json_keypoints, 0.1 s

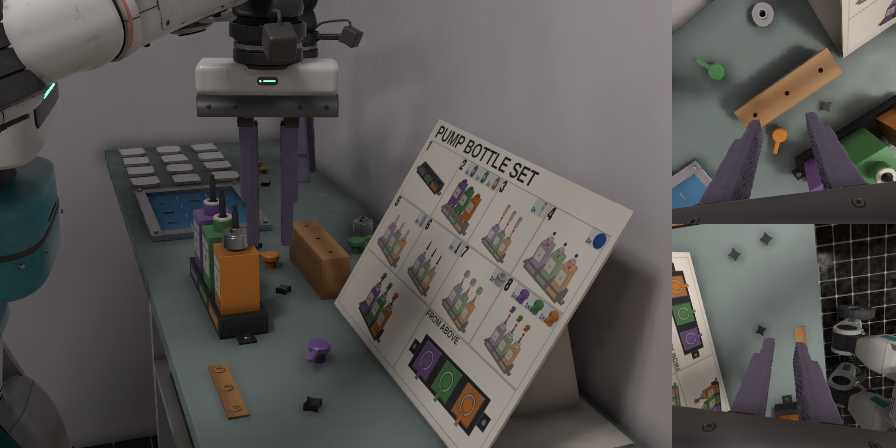R 390 -320 229, 0 0 -100, -99 14 0, 21. L 489 104 171, 7 -2 -100, -31 -95 0, 47. Base. Camera 307 -1092 509, 18 93 -33, 98 -18 2
{"right": {"points": [390.1, -320.0, 349.0, 410.7, -322.9, 229.1, 369.8, -317.3, 229.0]}, "left": {"points": [480.4, 106.6, 290.2, 478.4, 71.5, 170.6, 499.1, 135.7, 170.4]}, "base": [0.0, 0.0, 0.000]}

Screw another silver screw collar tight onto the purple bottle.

{"right": {"points": [390.0, -320.0, 349.1, 410.6, -323.0, 229.2, 369.7, -317.4, 229.1]}, "left": {"points": [507.0, 147.3, 272.9, 511.3, 112.1, 153.4, 526.4, 177.9, 153.6]}, "base": [-0.2, 0.0, 0.000]}
